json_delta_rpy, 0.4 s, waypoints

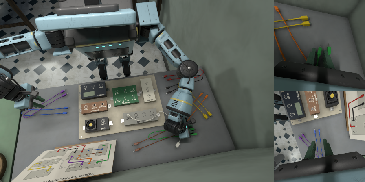R 400 -358 224, 0 18 -98, 100 0 1, 25. L 626 440 16, 6 72 -69, 100 -9 0, 25. Base. Camera 719 82 932, -40 7 -91, 16 99 0

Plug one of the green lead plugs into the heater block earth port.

{"left": {"position": {"x": 0.0, "y": 0.1, "z": 0.0}, "grip": 0.00}, "base": {"forward": 0.1, "left": -0.1, "turn_left": 0.0}}
